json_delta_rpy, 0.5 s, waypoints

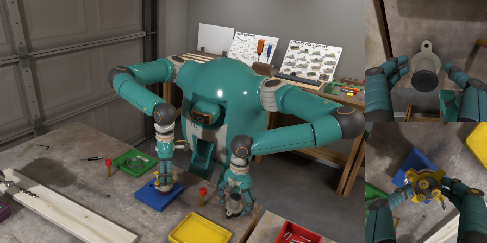R 453 27 97, 1 1 -100, 75 66 1, 53, tips 0 -35 146, 12 35 147, -12 35 147. L 365 259 27, 0 2 -100, -2 -100 -2, 68, tips 0 43 146, 12 -42 147, -12 -42 147. Base. Camera 1101 511 721, -75 -48 -45, -56 83 4

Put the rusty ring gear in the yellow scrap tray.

{"right": {"position": {"x": -0.3, "y": 0.1, "z": 4.2}, "grip": 0.28, "thumb": {"thumb_x": 0.0, "thumb_y": 9.3, "thumb_z": -2.1}, "index": {"index_x": 0.0, "index_y": -8.7, "index_z": -1.3}, "middle": {"middle_x": 0.0, "middle_y": -8.8, "middle_z": -1.2}}, "left": {"position": {"x": -0.1, "y": -0.1, "z": 77.5}, "rotation": {"roll": 0.2, "pitch": 0.1, "yaw": 0.0}, "grip": 0.55, "thumb": {"thumb_x": 0.0, "thumb_y": 1.1, "thumb_z": 0.0}, "index": {"index_x": 0.0, "index_y": -1.2, "index_z": 0.0}, "middle": {"middle_x": 0.0, "middle_y": -1.2, "middle_z": 0.0}}, "base": {"forward": 0.3, "left": 0.5, "turn_left": 0.0}}
